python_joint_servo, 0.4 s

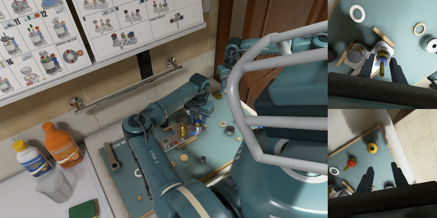R joints 102 48 -113 84 -80 77 -132, 525 -300 941, 0 0 -100, -26 -97 0, 42. L joints 86 -1 -94 74 -93 85 -167, 454 -79 912, 0 0 -100, -89 -46 0, 37. Torso joints 396. Base. Camera -57 310 1661, 63 -29 -72, -50 -86 -9
right.servo_j([1.787, 0.832, -1.972, 1.463, -1.396, 1.349, -2.297])
right.gripper.move(0.042)
left.servo_j([1.502, -0.015, -1.648, 1.295, -1.616, 1.480, -2.923])
left.gripper.move(0.037)
torso.move(0.396)
base.move(0.000, 0.000, 0.000)

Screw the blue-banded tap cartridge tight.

left.servo_j([1.497, -0.014, -1.642, 1.292, -1.621, 1.484, -2.453])
